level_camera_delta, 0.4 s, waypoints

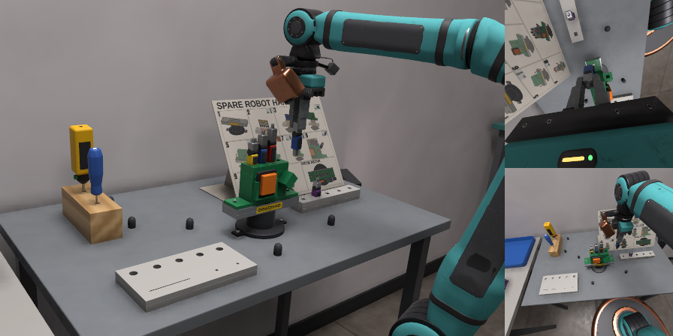R 126 225 1158, 1 100 0, 63 0 -77, 17. Camera 474, 2 29 96, 100 -7 0

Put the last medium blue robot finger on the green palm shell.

R456492452499501501483
